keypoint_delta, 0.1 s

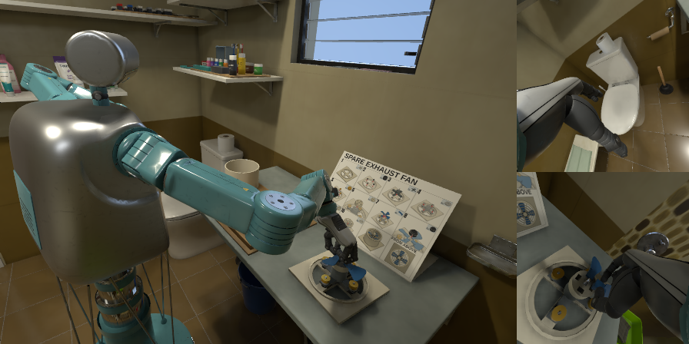R 244 525 568, 0 100 0, 55 0 -84, 5, tips 18 31 107, 19 60 109, 7 44 63. L -540 470 1222, 0 100 0, -28 0 -96, 96, tips 15 12 123, 21 -106 124, 4 -106 125. Base. Camera 627, 2 42 91, 100 -4 0

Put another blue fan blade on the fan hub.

R499503499504500497498500506t500507496i501492496m500500500
